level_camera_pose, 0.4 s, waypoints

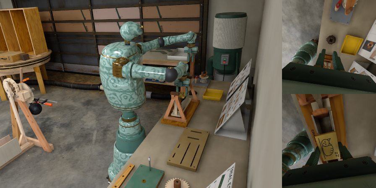R 263 715 1551, 0 100 0, 90 0 -44, 57. L 401 566 1922, 0 100 0, 90 0 -45, 24. Base. Camera 872, -3 41 91, 100 7 0
R566679638500600500590500456057 L600642730500600500590500455024 B500500500

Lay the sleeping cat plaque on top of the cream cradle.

R566680638500600500590500456047 L600642730500600500589500455024
